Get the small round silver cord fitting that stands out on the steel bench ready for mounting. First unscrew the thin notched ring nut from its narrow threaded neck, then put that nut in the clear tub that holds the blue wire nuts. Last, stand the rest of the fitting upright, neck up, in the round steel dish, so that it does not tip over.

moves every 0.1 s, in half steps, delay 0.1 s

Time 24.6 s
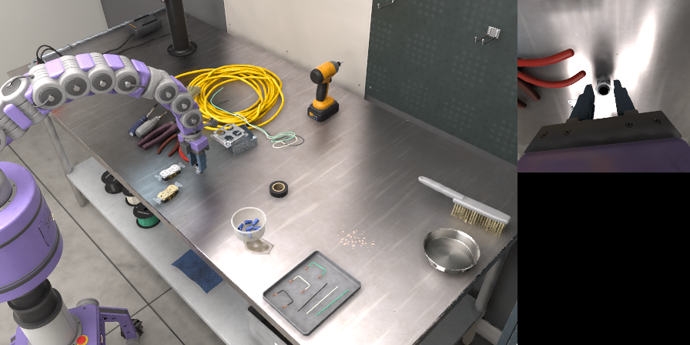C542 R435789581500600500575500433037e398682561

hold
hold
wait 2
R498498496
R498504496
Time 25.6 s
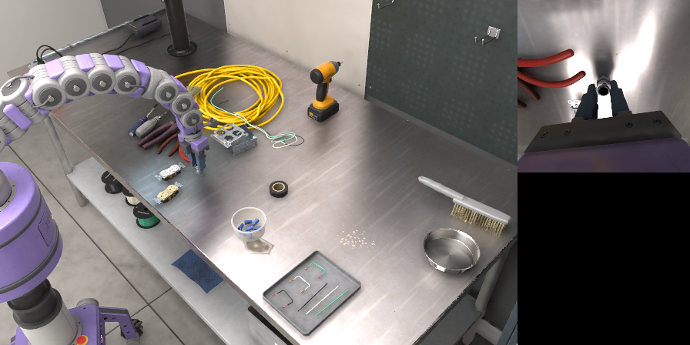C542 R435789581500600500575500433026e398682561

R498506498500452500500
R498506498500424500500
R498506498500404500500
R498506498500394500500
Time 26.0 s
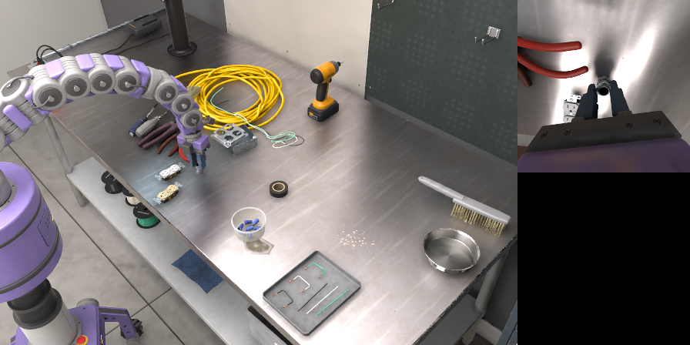C542 R435789581500600500588500453026e398682561

R498506498500392500500
R498506498498392500500
R498506498498392498500
R498506498500392500500
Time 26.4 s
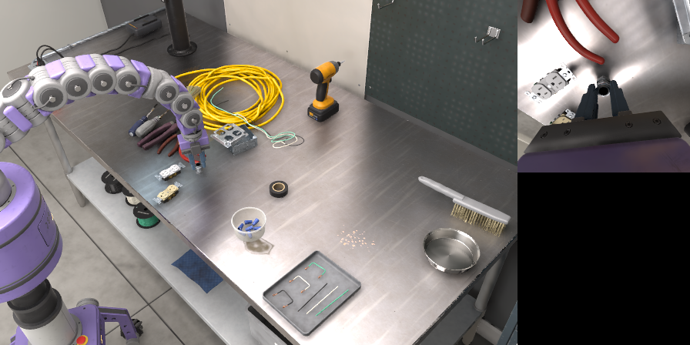C542 R435789581499600500596501527026e399682561

R498506496500392500500
R498506496498392500500
R498506496498392500500
R498506498500394500500
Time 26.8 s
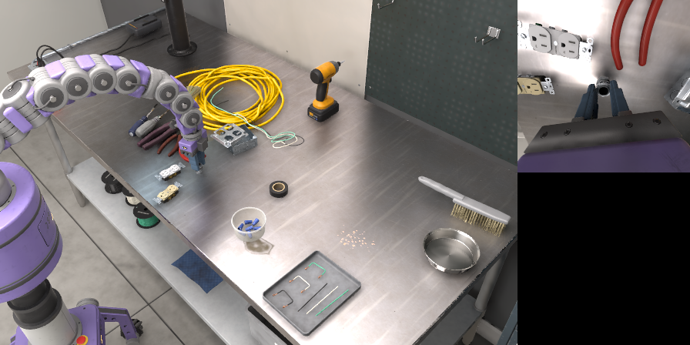C542 R435789581500600500538500592026e399682561

R498506498500392500500
R498506496498392498500
R498506496498394498500
R498506496498392500500
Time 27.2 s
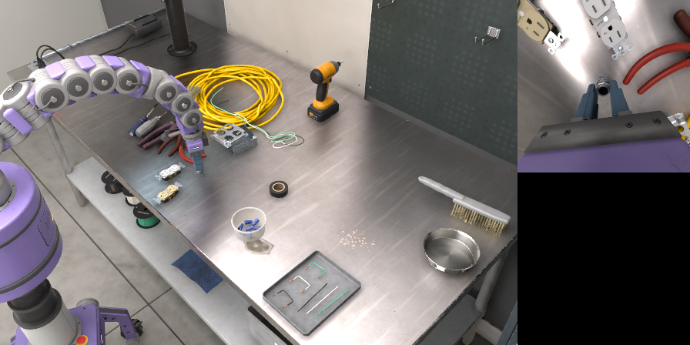C542 R435789581500600500462500592026e398682560

R498506496498392500500
R498506496498392498500
R498506498498394500500
R498506498498392500500
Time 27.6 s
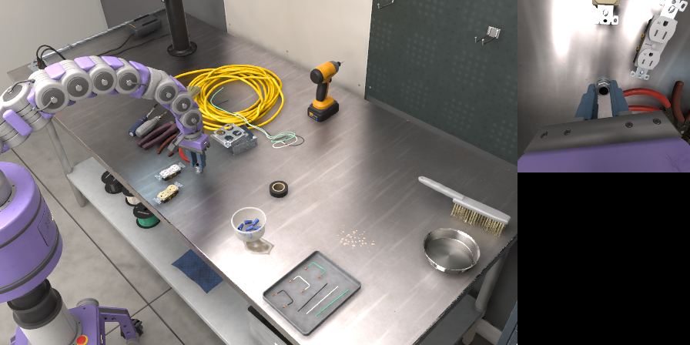C542 R435789581501600500407501538026e398682560

R498506498500392498500
R498506496500392500500
R498506496498392500500
R498506496498392498500
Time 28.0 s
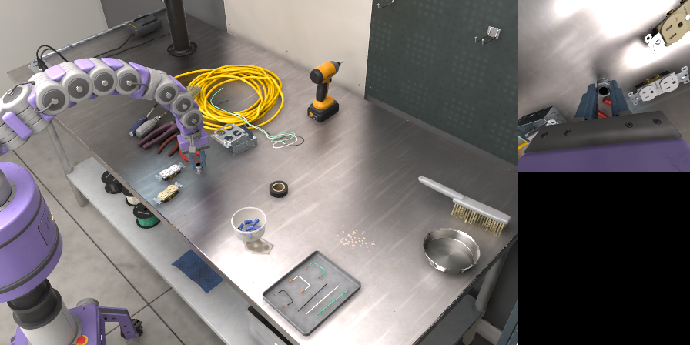C542 R435789581500600501405500470026e398683559

R496506496500394498500
R496506498500392500500
R498504498498398500500
R498502496500422500500e504506500
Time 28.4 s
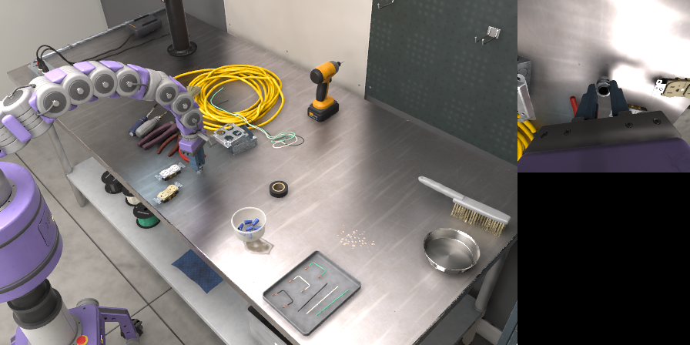C542 R435789581500600500455500411026e398684558

R498498496500448500500
R496498498500472498500
hold
R498498498500498500500
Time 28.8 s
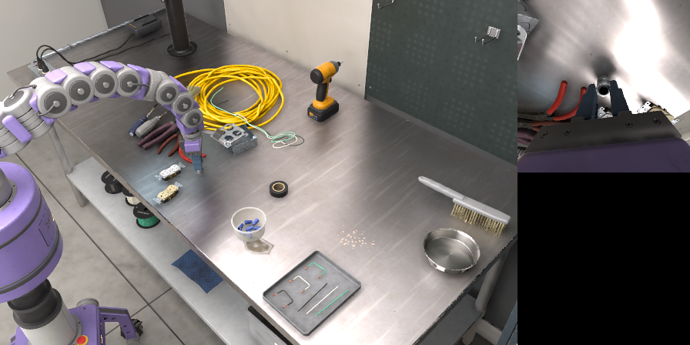C542 R435789581500600500505500400026e398683558

R498498498
hold
hold
hold
